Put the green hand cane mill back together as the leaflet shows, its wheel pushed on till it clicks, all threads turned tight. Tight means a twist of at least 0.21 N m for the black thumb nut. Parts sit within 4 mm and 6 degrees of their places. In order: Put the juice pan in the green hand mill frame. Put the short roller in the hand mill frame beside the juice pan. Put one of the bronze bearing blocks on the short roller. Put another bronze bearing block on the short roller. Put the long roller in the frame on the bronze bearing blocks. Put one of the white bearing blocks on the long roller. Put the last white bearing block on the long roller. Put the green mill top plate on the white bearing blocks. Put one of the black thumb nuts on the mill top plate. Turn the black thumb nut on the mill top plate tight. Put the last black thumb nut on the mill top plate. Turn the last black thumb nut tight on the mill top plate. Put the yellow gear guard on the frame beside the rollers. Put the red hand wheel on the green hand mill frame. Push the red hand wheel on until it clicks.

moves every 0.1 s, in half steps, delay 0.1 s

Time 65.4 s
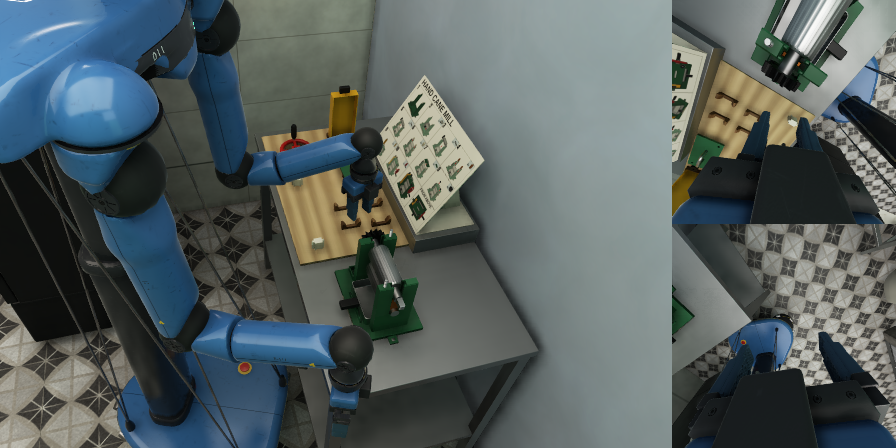C547 R515760367500600500488500401094e440720387 L525758502501600500423501436040e448720496

L440528607502462500500
L440528609502462502500
L440528607502462502500
L440530607502462500500
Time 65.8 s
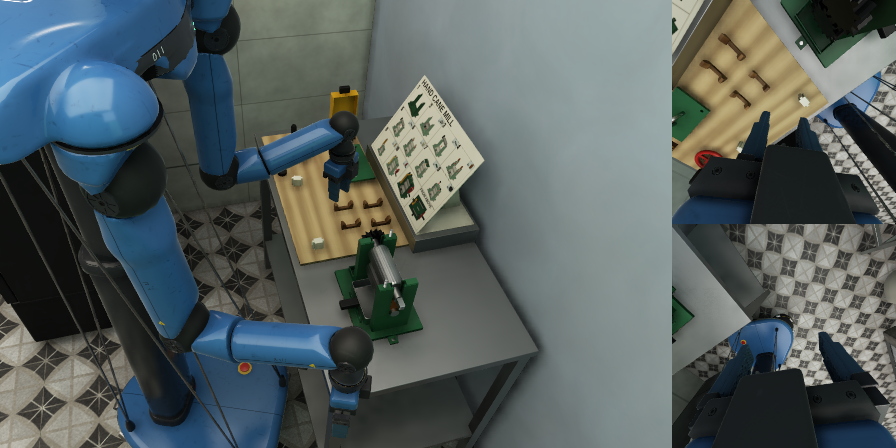C547 R515760367500600500488500401094e440720387 L513764525501600500444500417040e440720494

L440530607502462500500
L440528607502464502500
L440528607502464502500
L440530607502462500500
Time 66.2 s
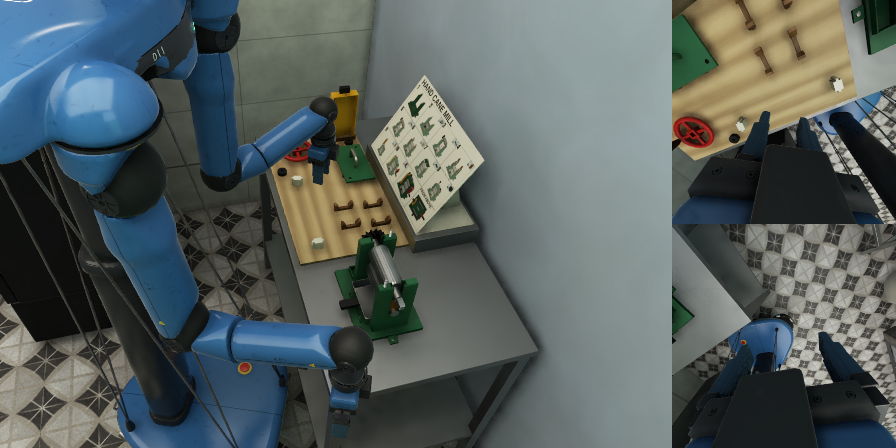C547 R515760367500600500488500401094e440720387 L500770548501600500469500405040e442720494

L441538603502460500500
L445548600502460502500
L452568584502468502500
L464584563502482502500
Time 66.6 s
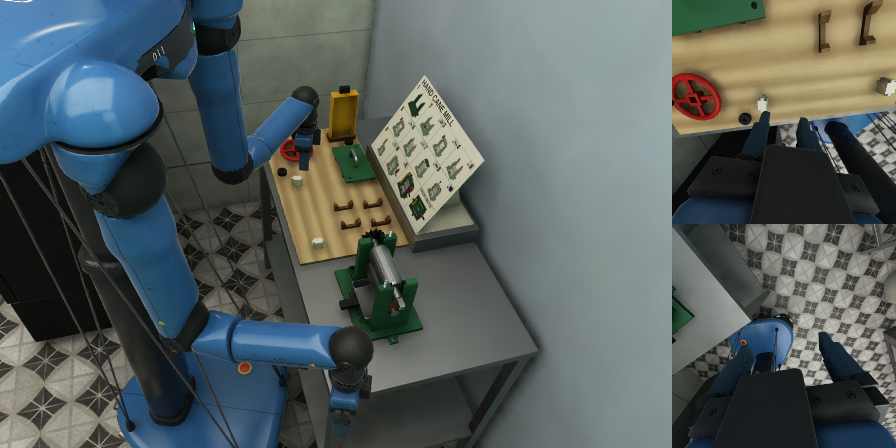C547 R515760367500600500488500401094e440720387 L488778570501600500498500400040e447720502

L479578534502492500500
L491558515
L496532504
hold
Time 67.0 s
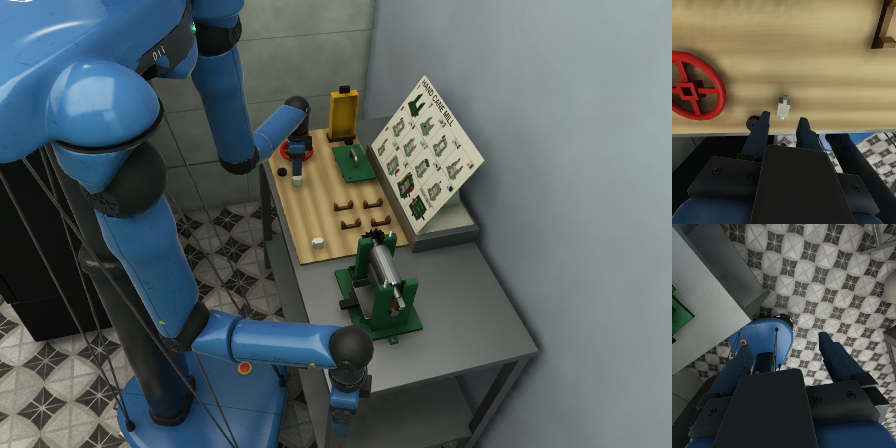C547 R515760367500600500488500401094e440720387 L482794580501600500506500400040e450719508

hold
L500500500
L502504500
L502520500
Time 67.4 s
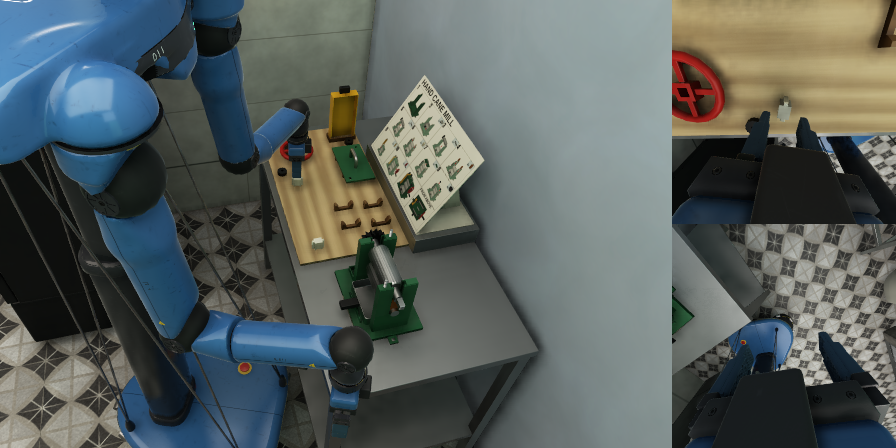C547 R515760367500600500488500401094e440720387 L482796580500600501506500400040e450719508

L502536500
L502540500
L502534500500502502500
L500520500
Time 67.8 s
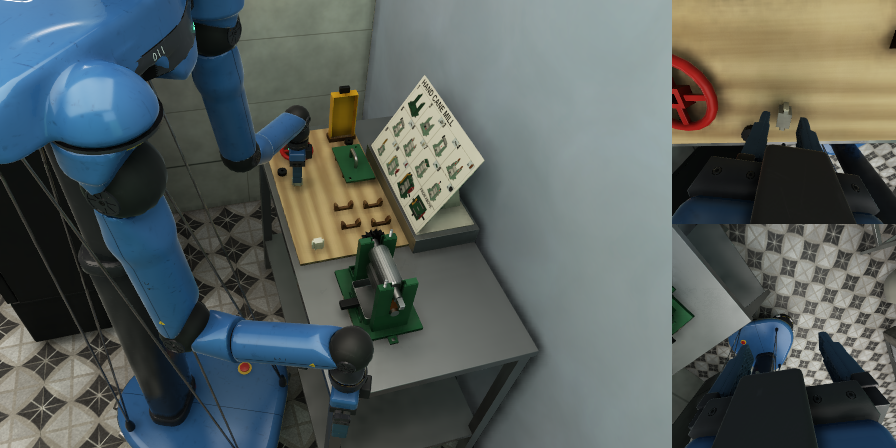C547 R515760367500600500488500401094e440720387 L483802580500600500506500400040e451719510

L500506500500500500500
hold
L498498500500500500460
hold
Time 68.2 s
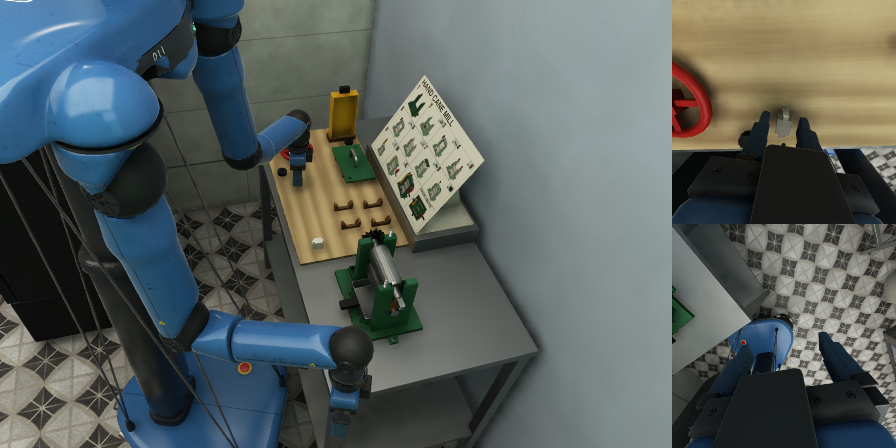C547 R515760367500600500488500401094e440720387 L483805580500600500506500400040e451719511

hold
hold
hold
hold
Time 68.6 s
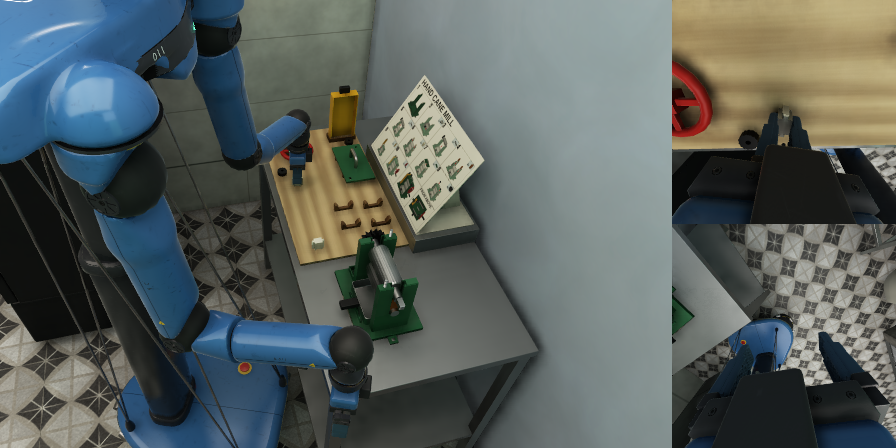C547 R515760367500600500488500401094e440720387 L483805580500600500505500400018e451719511

L500496500
L500480500
L500464500
L500460500
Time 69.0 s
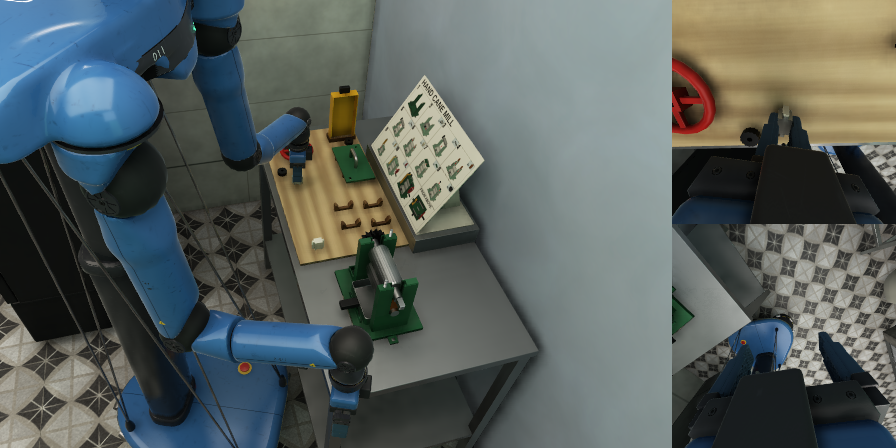C547 R515760367500600500488500401094e440720387 L483802580500600500505500400018e451719511

L500464498
L500480498
L500494500
hold
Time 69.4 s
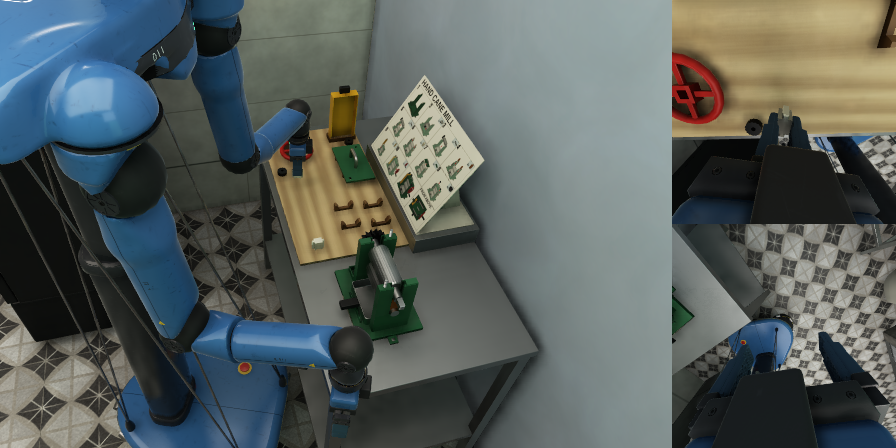C547 R515760367500600500488500401094e440720387 L483796579500600500505500400018e450719509

hold
hold
L507474485
L519450462500498500500
L534448431500496500500
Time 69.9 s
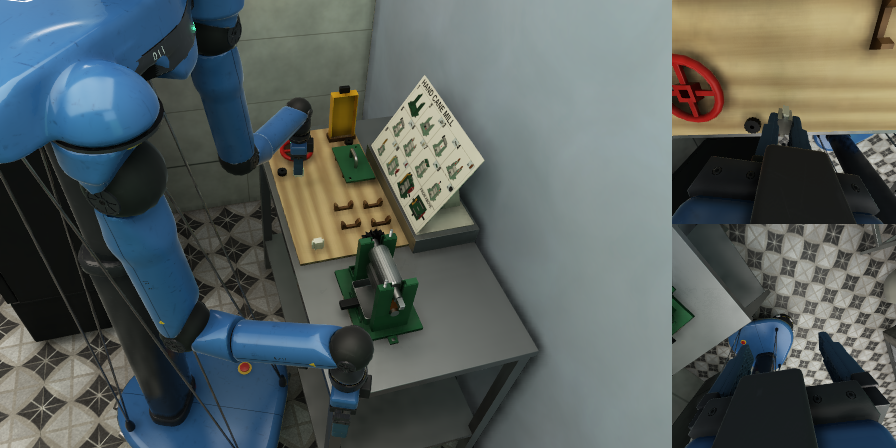C547 R515760367500600500488500401094e440720387 L484792577500600500506500400018e450719507

L547454406500494500500
L554458394
L554460392498496500500
L554460392498494498500
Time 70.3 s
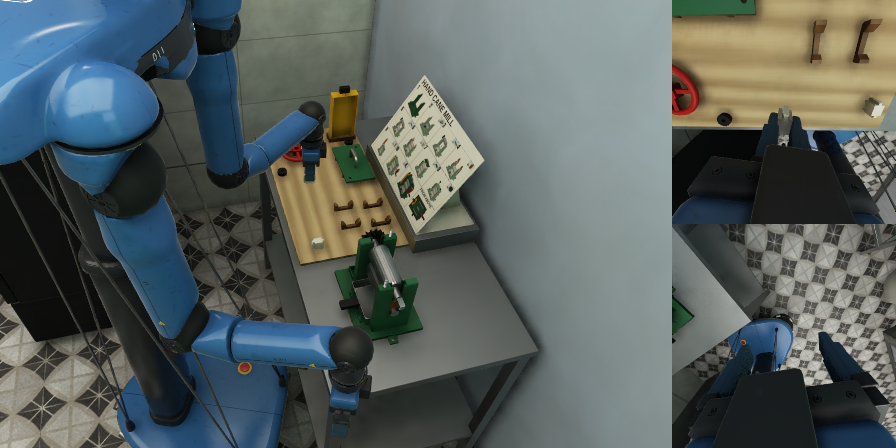C547 R515760367500600500488500401094e440720387 L494782557499600501509501400018e444720496

L554460392498494498500
L554460392498494500500
L554458392498494500500
L556458391
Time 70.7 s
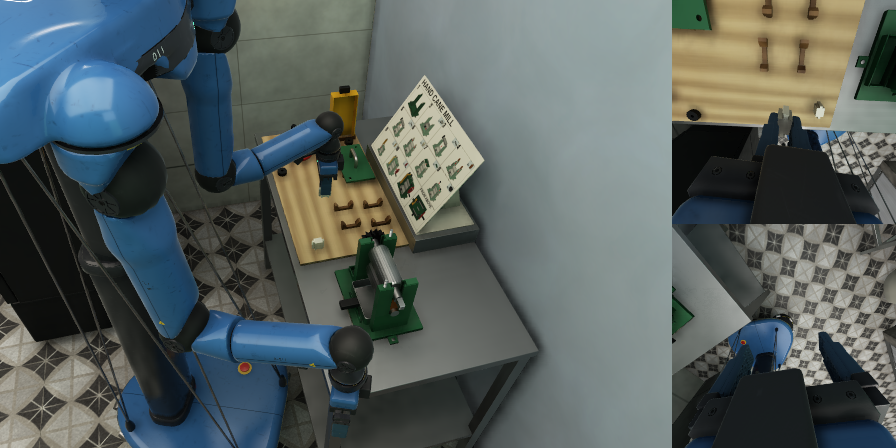C547 R515760367500600500488500401094e440720387 L506773534499600502514502401018e438720492

L556460393496496500500
L556458393496494500500
L556458393498494500500
L554458390498494500500
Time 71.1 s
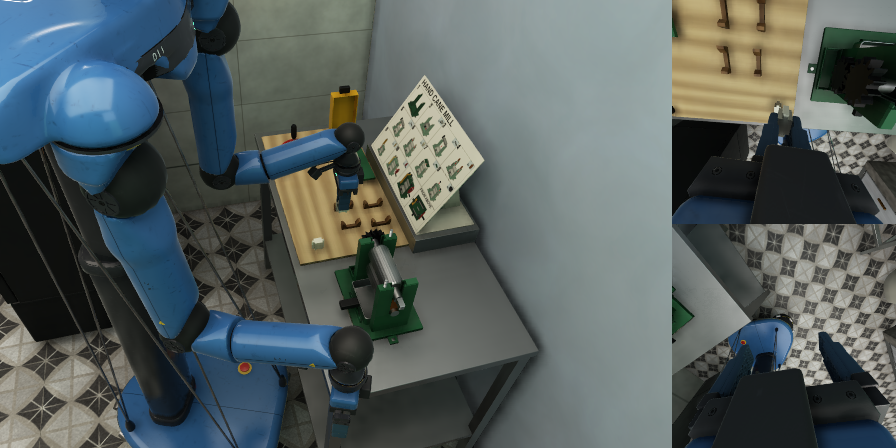C547 R515760367500600500488500401094e440720387 L518764510500600501517501402018e440720495

L554458390498494498500
L556458391498494496500
L558458393497494492500
L558458391495496490500
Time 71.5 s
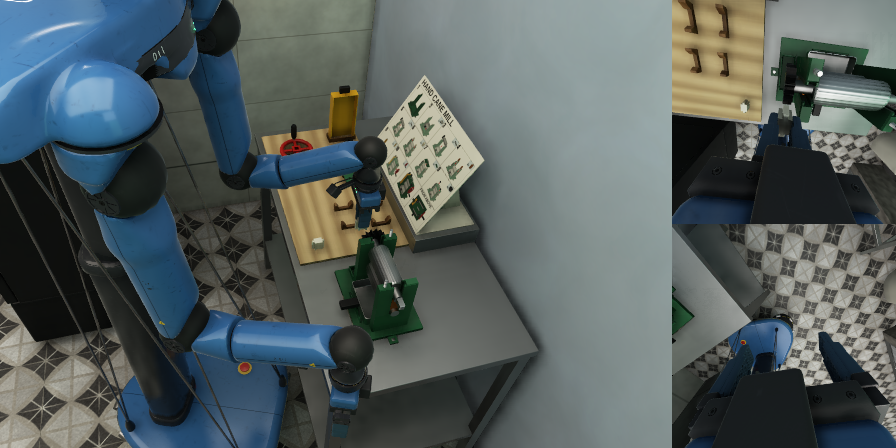C547 R515760367500600500488500401094e440720387 L530754486502600501522501402018e452720495

L558458391495496488500
L558462391495494492500
L556470391496494498500
L551502398499496506500
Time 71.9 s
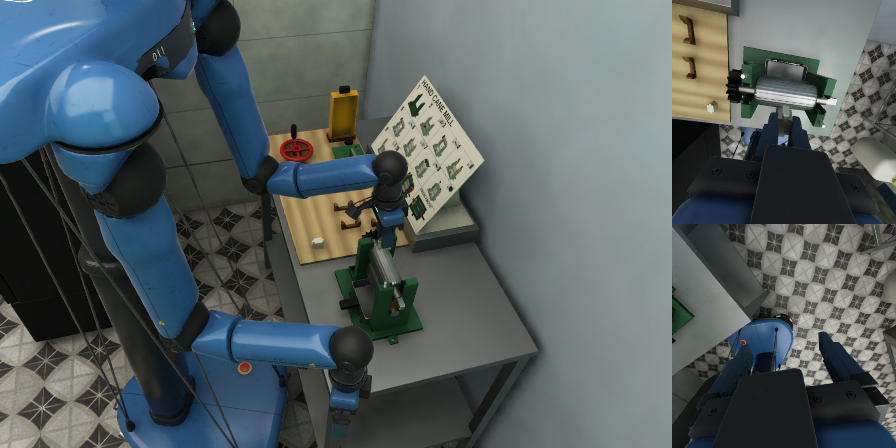C547 R515760367500600500488500401094e440720387 L543746463508600498526496403018e465718489

L542536413501496512500
L525554446501496510500
L510552479501498506500
L500532496
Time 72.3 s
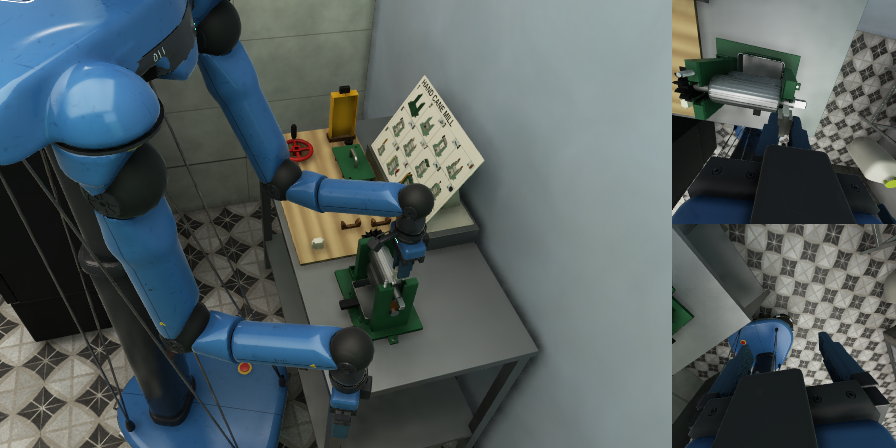C547 R515761366500600500488500401094e440720387 L550754447501600500528500404018e478712481

hold
hold
L500500500
L502502498
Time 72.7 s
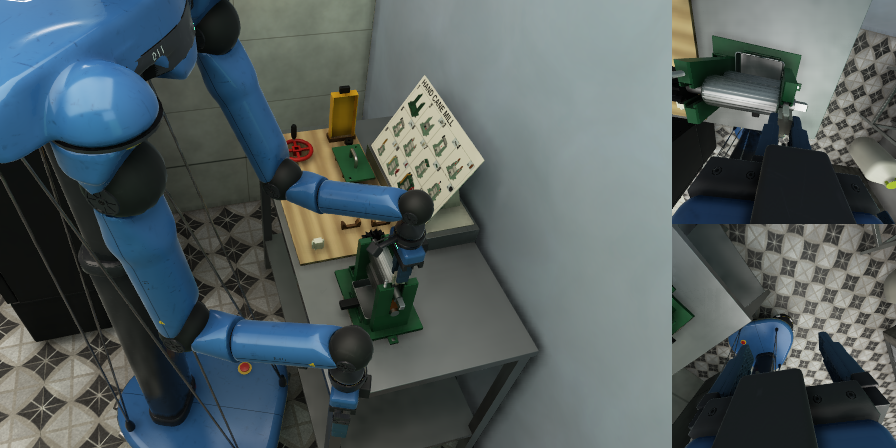C547 R515760367500600500488500401094e440720387 L550756447501600500528500404018e478712480

L502508500502500498500
L502516500
L500520502502500498500
L498520502
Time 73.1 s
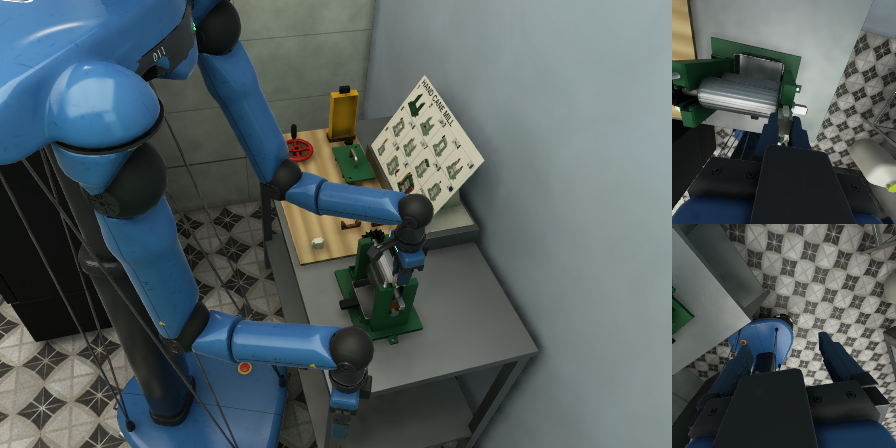C547 R515760367500600500488500401094e440720387 L550759447501600501528501404018e478712480

L500524502
L502522500
L502512500
hold
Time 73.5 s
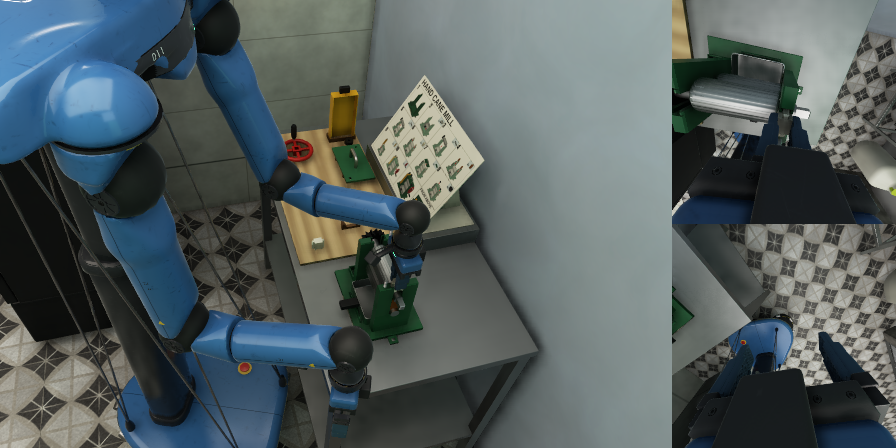C547 R515760367500600500488500401094e440720387 L550764447501600502528501404018e477713480

hold
L502498500500500498516
hold
hold
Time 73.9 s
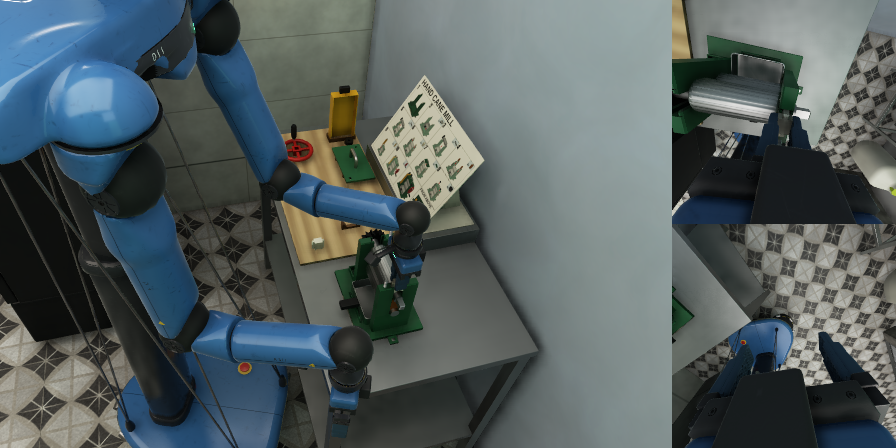C547 R515760367500600500488500401094e440720387 L550764447502600502528501404018e477713480

hold
hold
hold
L500500502
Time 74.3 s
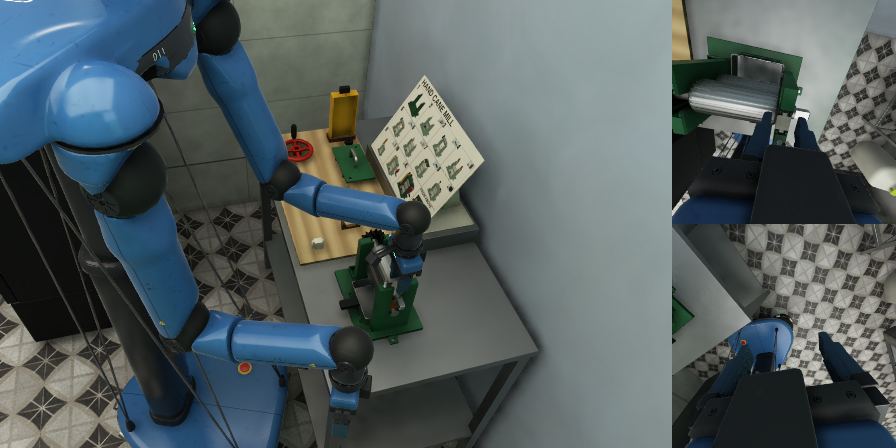C547 R515760367500600500488500401094e440720387 L550763447502600502528501404034e477713480

hold
hold
hold
L498470498
L494440499500500500506
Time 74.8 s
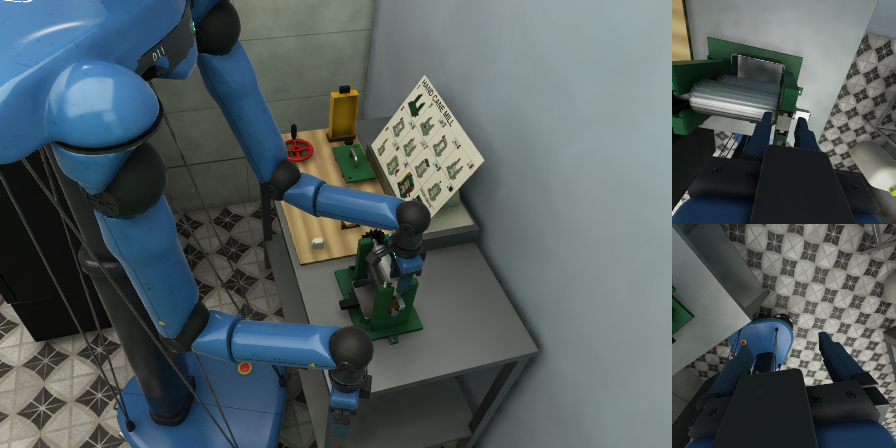C547 R515760367500600500488500401094e440720387 L550763447502600502528501404034e477713481

L480422502498500498500
L457424506497500494500
L425454513495500492500
L398494519495502492500
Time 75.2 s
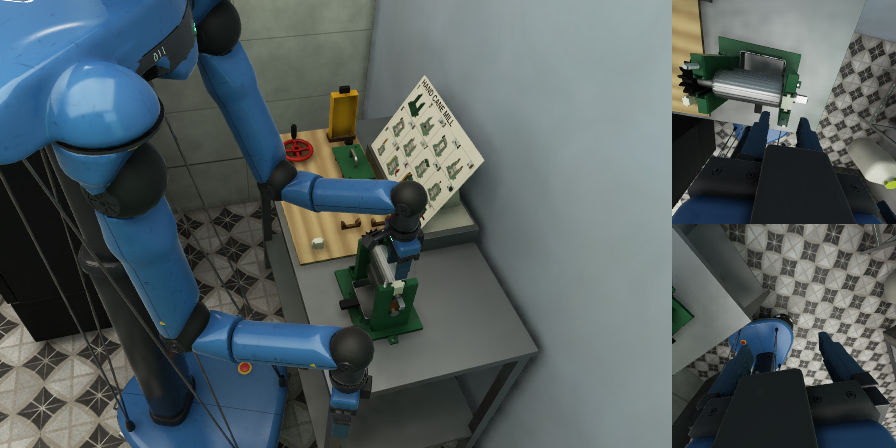C547 R515761367500600500488500401094e440720387 L546748448505600500528499404040e474714481

L396536519498502500500
L410568518503500510500
L439592513505500512500
L465600507503500508500
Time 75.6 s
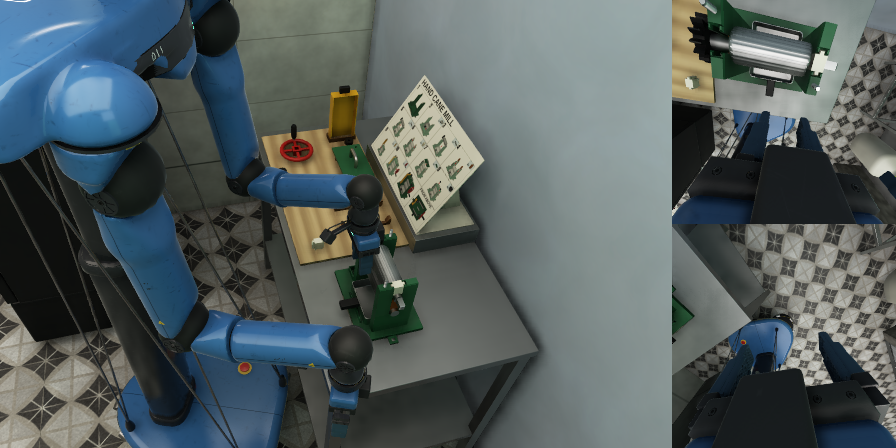C547 R515760367500600500488500401094e440720387 L524754452505600499528498404040e455719490

L484584503
L494558501502500502500
L498528502
L498508500
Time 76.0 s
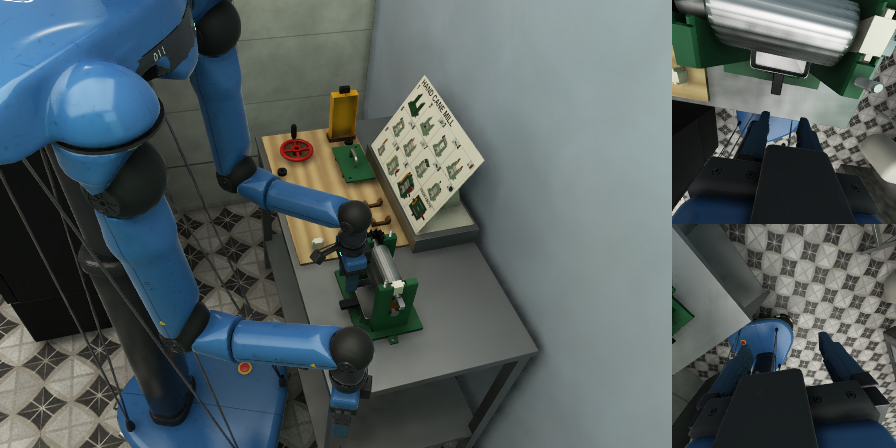C547 R515760367500600500488500401094e440720387 L520772453501600501528501404040e450720493

hold
hold
hold
B498504500
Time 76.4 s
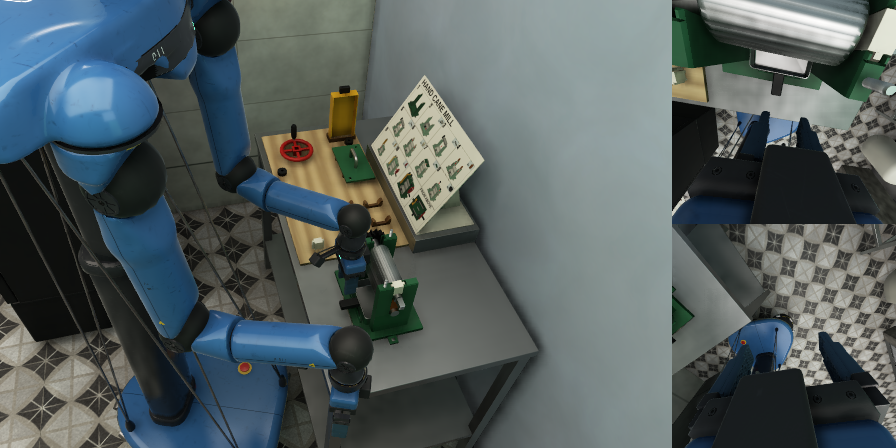C547 R515760367500600500488500401094e440720387 L519773453501600501528501404040e450720493

B494513500
B490522500
B487530500
B484537500
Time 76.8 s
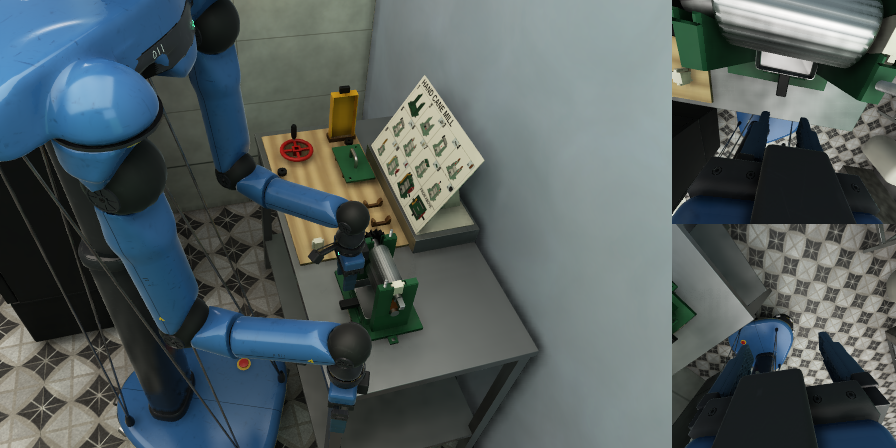C547 R514761371500600501488500401094e438720392 L518774457501600502528502404040e449720498

B482541500
B481542500
B482542500
B483539500
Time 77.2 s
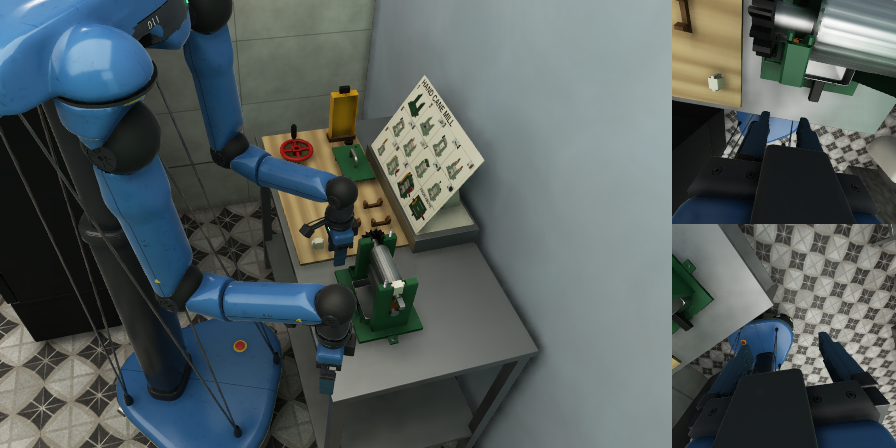C547 R508760391500600500488500401094e433720410 L512773477501600501528501404040e443720516

B484535500
B487529500
B491521500
B495512500
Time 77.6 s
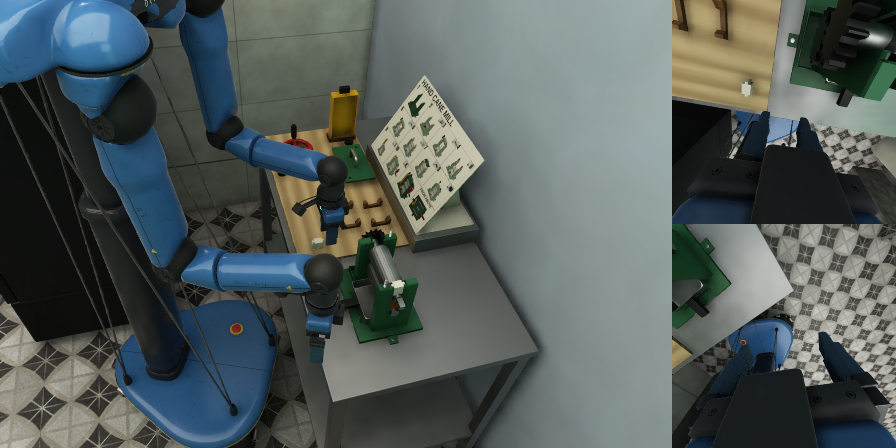C547 R503760407500600500488500401094e428720427 L507773493501600501528501404040e438720533

hold
hold
hold
hold
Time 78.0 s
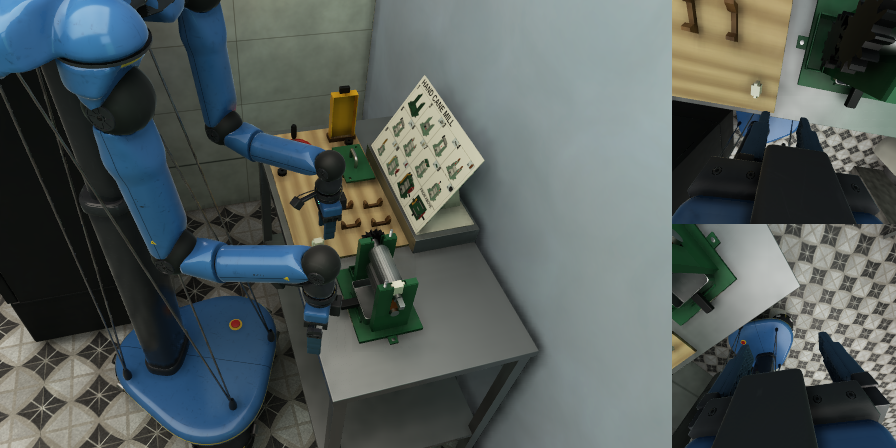C547 R502760410500600500488500401094e427720430 L506773496501600501528501404040e437720536

hold
hold
L492526523
L488554541
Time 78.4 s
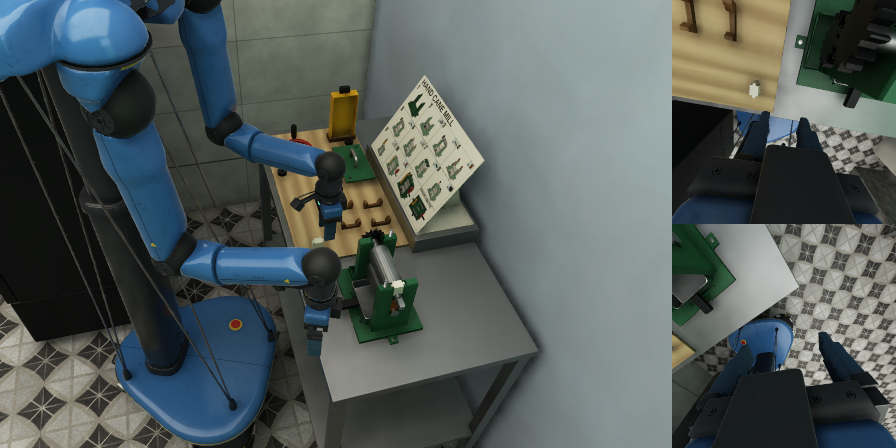C547 R502760410500600500488500401094e427720430 L506773496501600501528501404040e437720536

L483576557498500502500
L480584565
L481572557
L486550541
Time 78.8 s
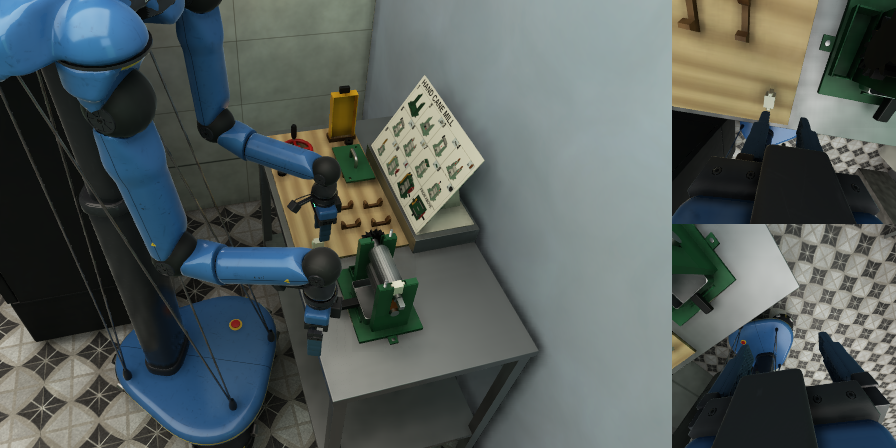C547 R502761410500600500488500401094e427720430 L503789508500600500528500404040e430720540

L492526521
L497508506
hold
hold
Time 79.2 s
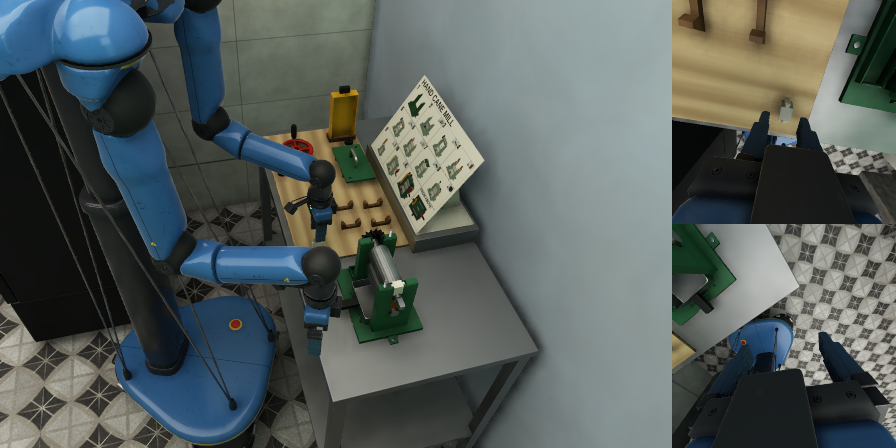C547 R502760410500600500488500401094e427720430 L501796514500600500528500404040e428720541

hold
L500518500
L502536500498500500500
L500540500
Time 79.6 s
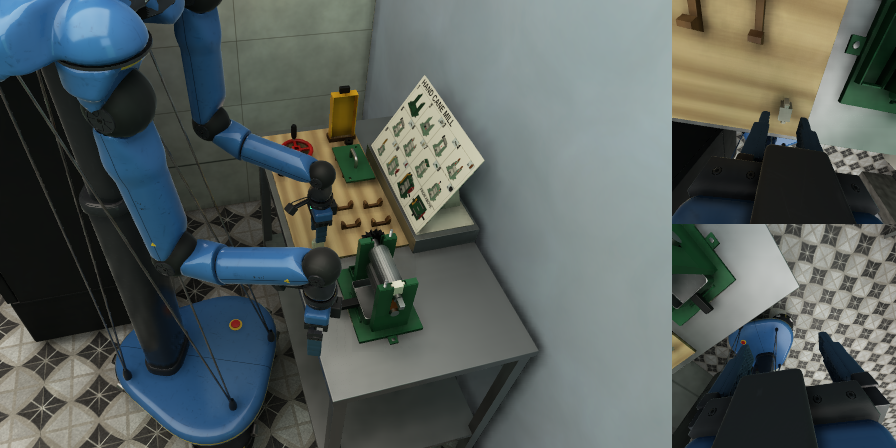C547 R502760410500600500488500401094e427720430 L501797513500600500528500404040e428720540

L500534500
L500520498
hold
hold
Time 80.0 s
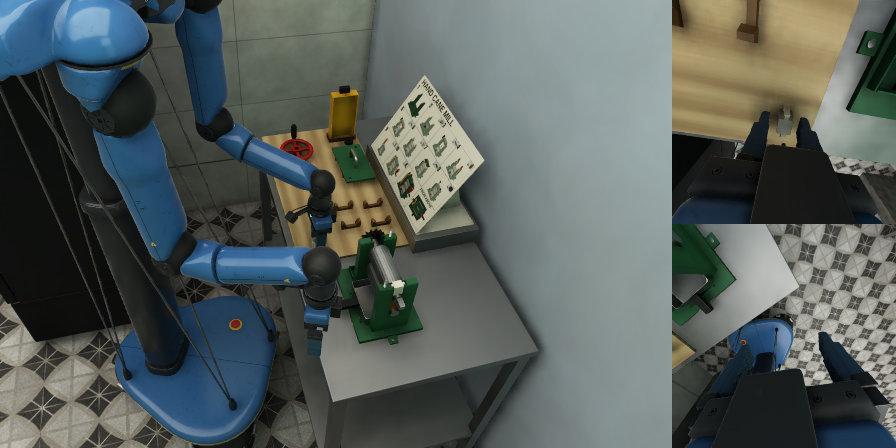C547 R502760410500600500488500401094e427720430 L501805513500600499528499404040e430720540

L498500502500500500460
hold
L500500500
hold
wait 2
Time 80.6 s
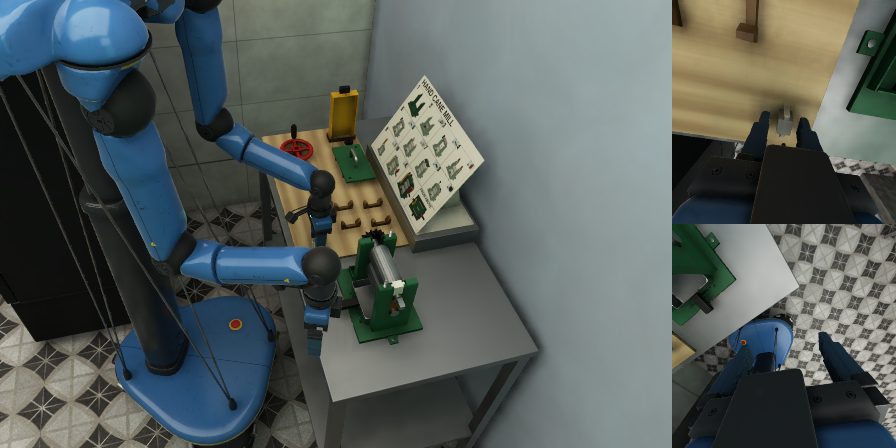C547 R502760410500600500488500401094e427720430 L501805513500600499528499404040e430720540

hold
hold
hold
hold
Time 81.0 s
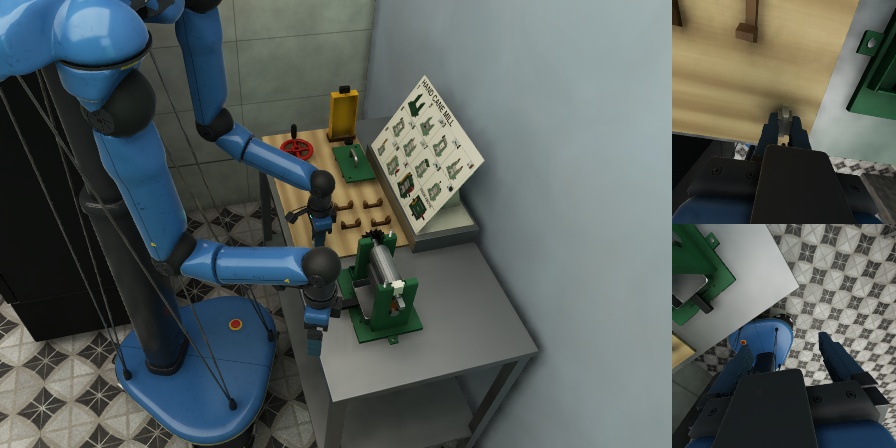C547 R502760410500600500488500401094e427720430 L501805513500600499528499404018e430720540

L500496500
L500480500
L500462500
L500458500
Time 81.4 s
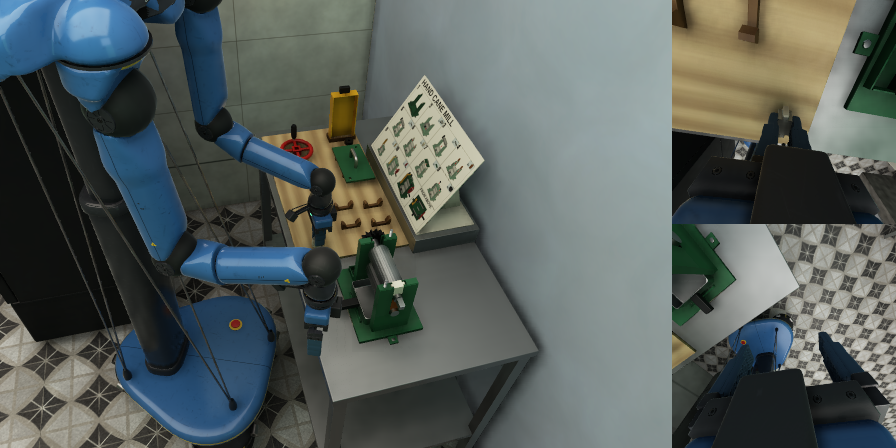C547 R502760410500600500488500401094e427720430 L501802513500600499528499404018e430720540

L498466502
L498480502
L500494500
hold
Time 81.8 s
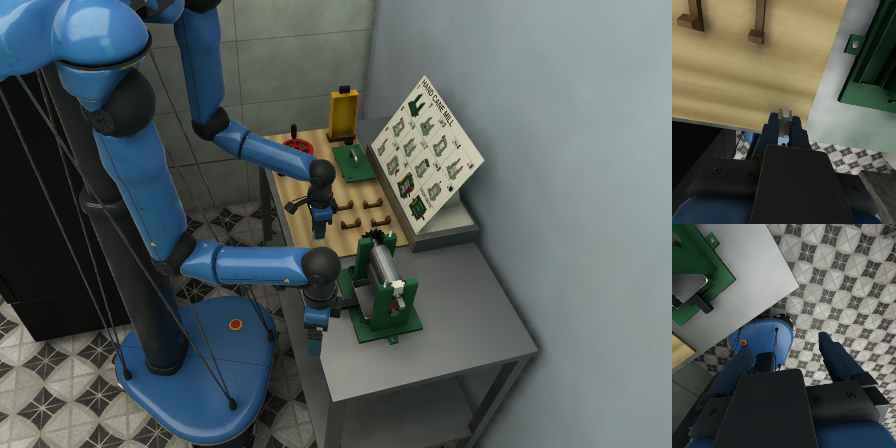C547 R502760410500600500488500401094e427720430 L501796513500600499528499404018e428720541

hold
hold
hold
L502470498
L507438495
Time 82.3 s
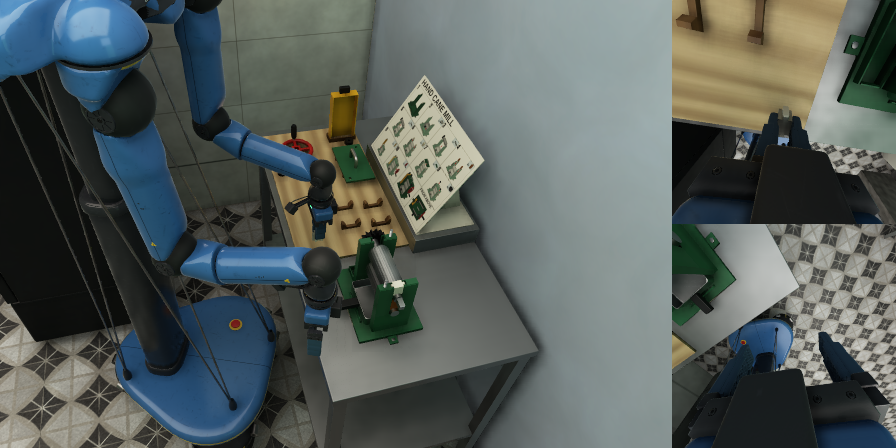C547 R502760410500600500488500401094e427720430 L501796513500600499528499404018e428720540

L517416487
L530406477
L548408462
L563418451
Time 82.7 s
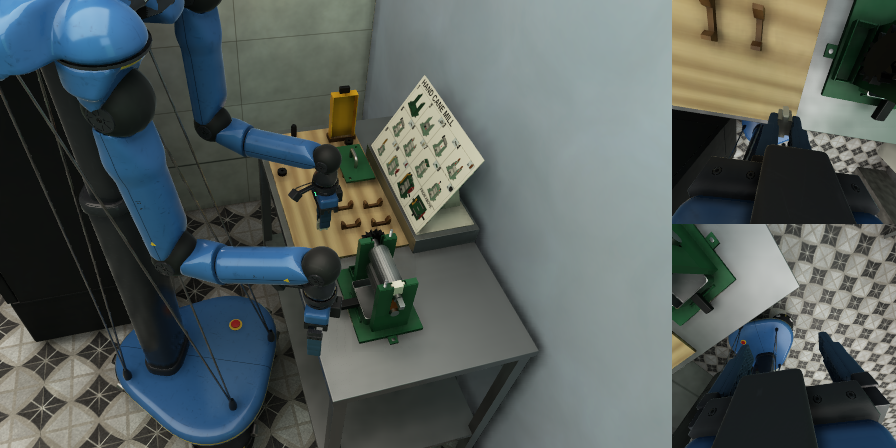C547 R502760410500600500488500401094e427720430 L505779510501600499528499404018e431720540

L571426444
L573432442
L575434442
L576438440
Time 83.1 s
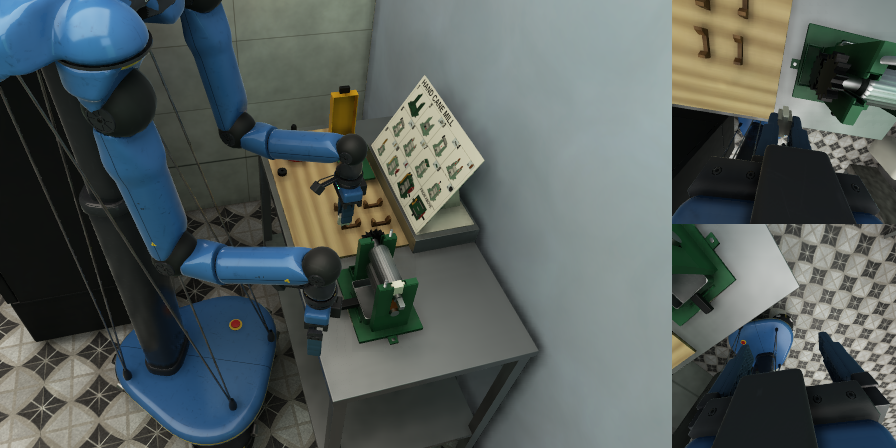C547 R502760410500600500488500401094e427720430 L520762499500600500528500404018e449718531

L576452440
L571474444
L548506462500502498500
L522530482
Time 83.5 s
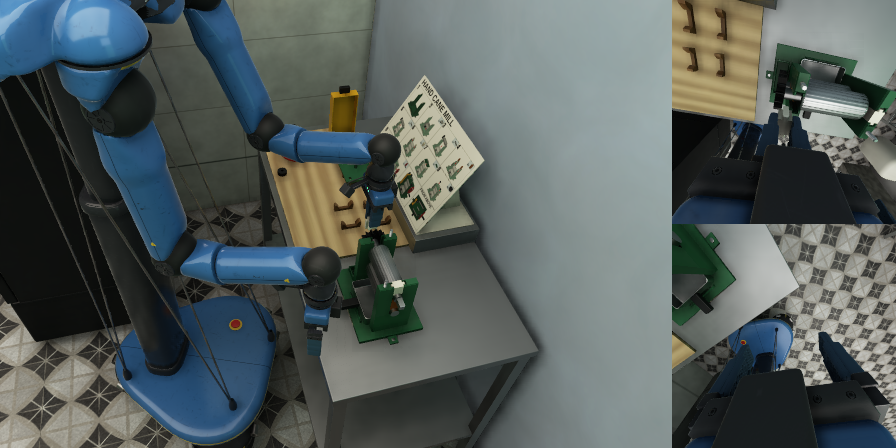C547 R502760410500600500488500401094e427720430 L537752486499600500528500404018e467711521

L504526496
L500508502
hold
hold
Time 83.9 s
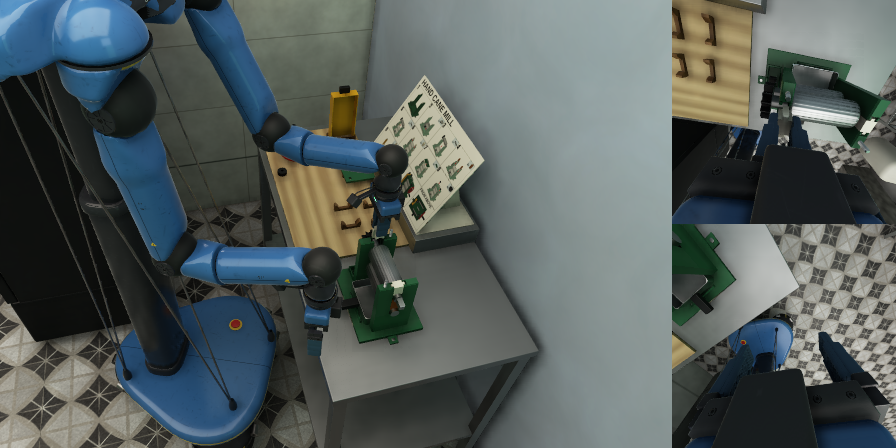C547 R502760410500600500488500401094e427720430 L540756483500600500527500404018e469710520

L500506500502500498500
L502510500503500494500
L502514500
L500514500
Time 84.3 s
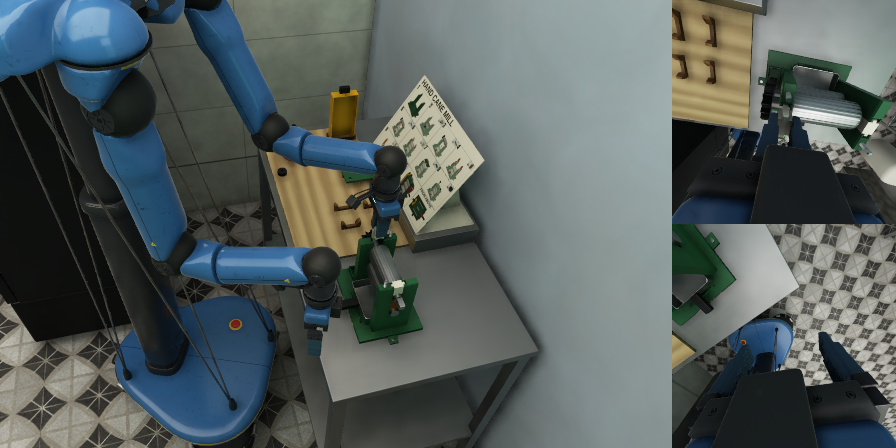C547 R502760410500600500488500401094e427720430 L540758483502600501527500404018e468710520

L498516500
L500518500
L500518500
L502516500
